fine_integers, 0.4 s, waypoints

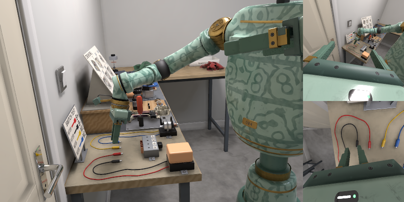R 520 -298 103, 27 5 -96, -19 -97 -11, 24. L 444 245 473, 21 -95 -22, -97 -18 -13, 110. Base. Camera 801 548 533, -44 -84 -31, -88 48 -5
52030,-29838,10312,-30161,3196,-4070,2407,44432,24514,47275,14821,-13690,13233,11000,0,0,0

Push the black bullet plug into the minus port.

53123,-29953,4968,-30284,5645,3131,2407,44393,24501,47291,14811,-13692,13235,11000,0,3,4
